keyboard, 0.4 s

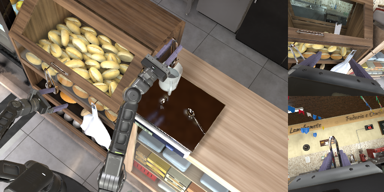R 197 1108 808, 64 -29 72, 75 0 -66, 30. L -338 1634 828, 63 56 54, 66 -2 -75, 110. Camera 1924, 6 88 46, 100 -7 0

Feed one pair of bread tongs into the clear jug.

R> d2 f6 w2 k1 j1 x3
